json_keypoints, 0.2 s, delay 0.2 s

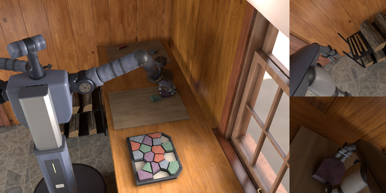R 270 -747 854, 0 0 -100, -17 -99 0, 63, tips 15 8 124, 23 87 126, 6 85 126, -10 41 66, -22 39 59. L 412 83 946, 0 0 -100, -99 -15 0, 85, tips 15 3 125, 24 -97 125, 6 -97 126, -10 -40 66, -21 -39 59. Base. Camera -1251 -311 2143, 75 -14 -64, -18 -98 0
{"right": {"points": [270.5, -746.1, 973.8, 277.1, -705.8, 853.6, 263.4, -787.4, 854.0], "thumb": [15.5, 8.3, 124.4], "index": [23.2, 87.2, 125.6], "middle": [6.1, 84.9, 125.7], "ring": [-10.0, 40.5, 66.1], "little": [-21.6, 39.1, 59.3]}, "left": {"points": [411.9, 82.7, 1065.6, 359.8, 75.4, 945.6, 463.7, 90.9, 945.5], "thumb": [15.4, 3.3, 124.6], "index": [24.1, -96.7, 125.4], "middle": [6.5, -96.8, 125.5], "ring": [-9.9, -40.1, 66.0], "little": [-21.3, -38.6, 59.4]}, "base": [0.0, 0.0, 0.000]}

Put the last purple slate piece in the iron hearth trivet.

{"right": {"points": [270.6, -745.9, 971.5, 276.7, -709.3, 851.3, 264.2, -783.7, 851.7], "thumb": [15.4, 8.9, 124.4], "index": [23.7, 80.6, 125.7], "middle": [6.1, 79.2, 125.2], "ring": [-10.0, 40.6, 65.6], "little": [-20.9, 38.8, 59.5]}, "left": {"points": [411.7, 83.2, 1065.6, 359.5, 75.8, 945.7, 463.7, 91.3, 945.5], "thumb": [15.5, 3.2, 124.6], "index": [24.0, -96.9, 125.4], "middle": [6.4, -97.0, 125.5], "ring": [-9.9, -40.0, 65.5], "little": [-20.6, -38.8, 58.9]}}
